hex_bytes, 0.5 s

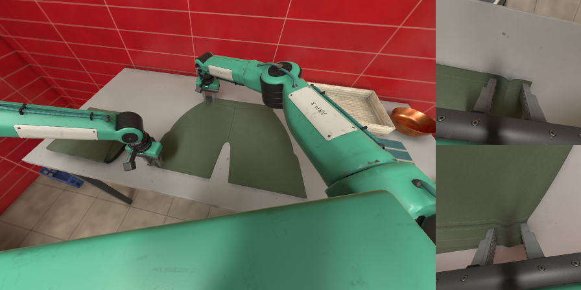R -46 532 692, 3 99 15, -98 0 20, 38. L -251 533 294, 1 100 1, -98 0 20, 38. Base. Head -9 54. Camera 548, 0 82 58, 100 0 0

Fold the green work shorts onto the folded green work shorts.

8037B57F37F77FA7FAD4A7FD7B58007EF7FB7FED6B800800800800800
